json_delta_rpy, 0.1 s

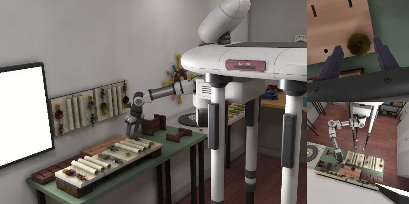R 831 -116 86, 34 0 -94, 0 -100 0, 54. Base. Camera -456 1153 723, 64 -73 -25, -76 -65 -5

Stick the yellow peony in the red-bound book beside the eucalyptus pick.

{"arm": {"position": {"x": 0.0, "y": 0.4, "z": -9.7}}}
